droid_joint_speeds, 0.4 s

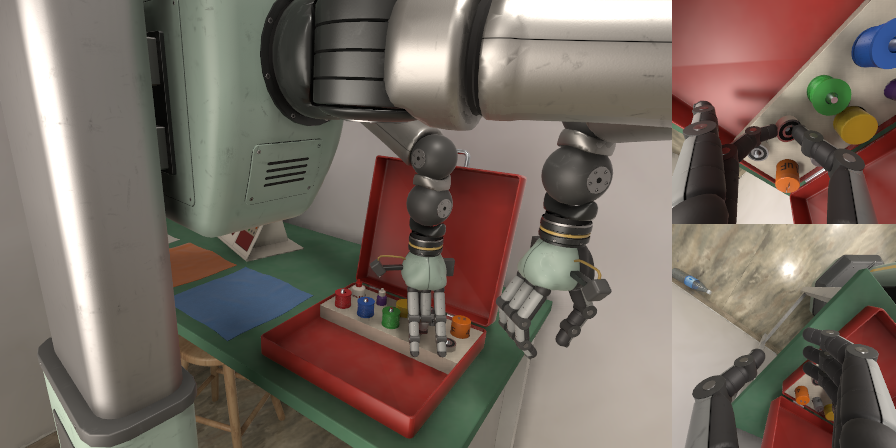R joints 88 78 -98 136 -83 -8 7, 338 -349 152, 0 0 -100, -77 64 0, 44, tips 0 -31 145, 23 30 146, 0 30 147, -23 30 146. L joints 90 -13 -115 91 -65 -1 59, 368 -129 62, 0 -1 -100, 71 71 0, 14, tips 0 18 144, 23 -85 143, 0 -14 143, -23 -85 143. Torso joints 772. Base. Camera -240 -490 481, 69 66 -31, 70 -72 2

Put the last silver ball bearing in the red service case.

[0.00, 0.00, 0.00, -0.01, 0.00, 0.00, 0.00, 0.65, 0.000, 0.000, 0.000, 0.000, 0.000, 0.000, 0.000, 0.000, 0.000, 0.000, 0.000, 0.000, -0.02, -0.01, -0.01, -0.03, 0.01, 0.00, -0.02, 1.00, 0.000, 0.000, -0.001, 0.000, 0.000, 0.000, 0.000, 0.000, 0.000, 0.000, 0.000, 0.000, -0.001, 0.000, 0.000, 0.000]
